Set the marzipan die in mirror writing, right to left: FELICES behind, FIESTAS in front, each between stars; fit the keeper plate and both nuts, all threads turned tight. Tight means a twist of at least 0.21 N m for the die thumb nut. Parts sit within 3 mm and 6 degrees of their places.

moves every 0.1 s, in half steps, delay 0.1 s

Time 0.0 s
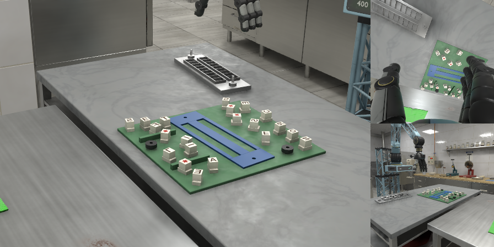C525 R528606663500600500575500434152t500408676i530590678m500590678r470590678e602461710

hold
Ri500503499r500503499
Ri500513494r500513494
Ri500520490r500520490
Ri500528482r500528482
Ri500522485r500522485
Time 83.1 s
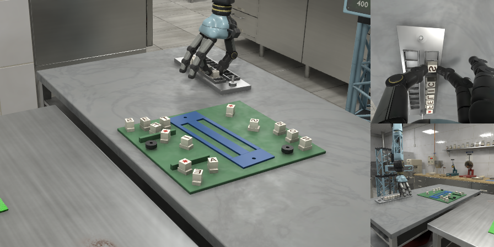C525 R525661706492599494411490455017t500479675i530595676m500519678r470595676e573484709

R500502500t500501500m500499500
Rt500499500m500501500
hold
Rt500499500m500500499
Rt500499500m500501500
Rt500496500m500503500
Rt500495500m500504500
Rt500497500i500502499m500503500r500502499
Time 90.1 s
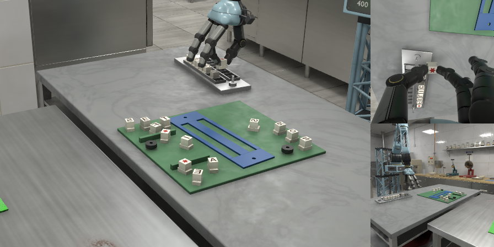C525 R529645693489599493414487451016t500479675i530595676m500519677r470594676e587472699

R495532550e470520528
R498534524
R500524508
R500510500500500500500
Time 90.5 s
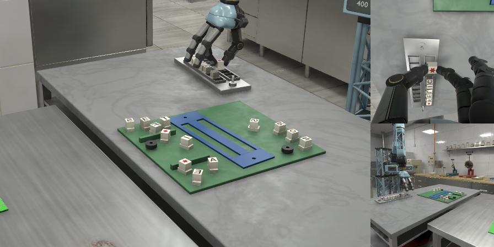C525 R528651700489599495412487455016t500479675i530594676m500519677r470594676e582476704

hold
R500502500
hold
hold
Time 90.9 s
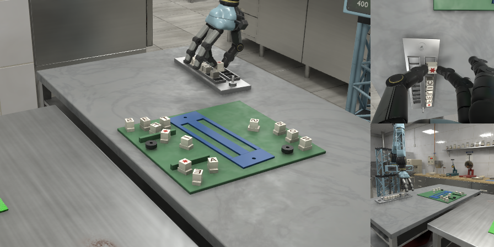C525 R528652700489599494412487455016t500479675i530594676m500519677r470594676e581477704

hold
R500502500
R500506500500500498500
R500510498
R500510498500500498500
R500510500502500499500
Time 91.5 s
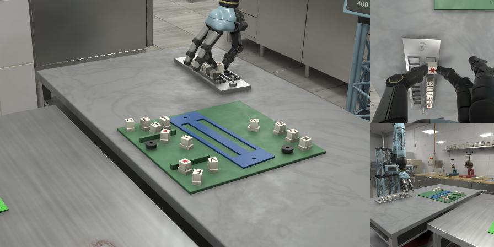C525 R528653700490599495411488455016t500479675i530594676m500519677r470594676e580478703

R498510500502500499500
R500512498500500498500
R502512499
R502512500
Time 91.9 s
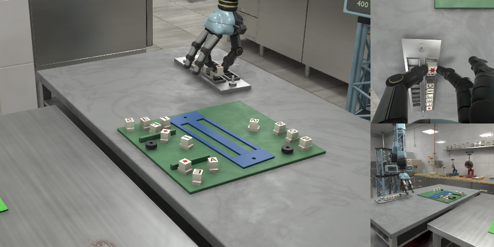C525 R528656700491599496411490455016t500479675i530594676m500519677r470594676e578480702

R500510500
R500510500
R500510500
R500512500
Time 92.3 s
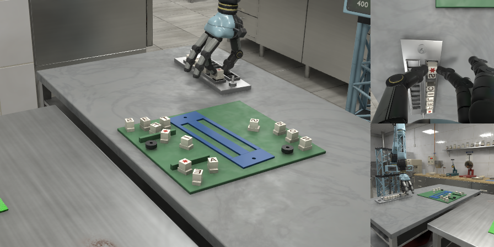C525 R528658700491599496411490455016t500479675i530594676m500519677r470594676e576482702

R500510500
R500508500
R500506500
hold
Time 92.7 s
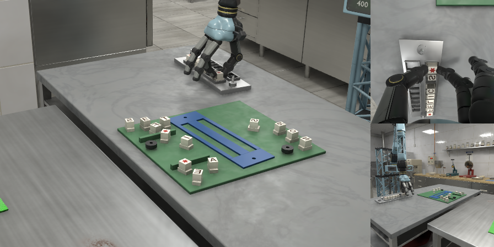C525 R528660700491599496411490455016t500479675i530594676m500519677r470594676e575483703

hold
hold
Rt500507498m500490497
Rt500501500m500499500
Rt500499500m500501500
